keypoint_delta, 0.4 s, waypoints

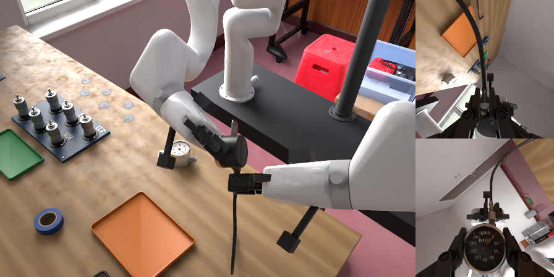R 29 476 462, 62 7 -78, 44 80 42, 59. L 64 501 407, -87 38 31, -48 -79 -39, 15. Camera 730, 0 69 72, 100 0 0

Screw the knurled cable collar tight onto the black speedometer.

R517530514451472490479437466 L515538520489445472462425463
